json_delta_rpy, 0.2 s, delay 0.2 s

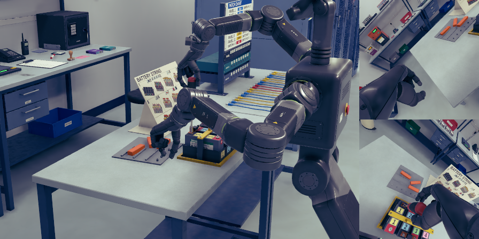R 496 -88 305, -29 3 -96, 95 -8 -29, 41, tips 14 19 124, 24 72 125, 6 77 126, -10 42 61, -22 40 55. L 366 371 201, 0 0 -100, -99 17 0, 6, tips 16 -32 124, 16 -62 126, 6 -43 74, -10 -40 66, -22 -39 59. Base. Camera -306 1658 792, 42 -85 -31, -90 -44 0

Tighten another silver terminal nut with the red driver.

{"right": {"position": {"x": -1.3, "y": -0.2, "z": 0.5}, "rotation": {"roll": -0.1, "pitch": -0.3, "yaw": 23.1}, "grip": 0.40, "ring": {"ring_x": -0.5, "ring_y": 0.6, "ring_z": 1.3}}}
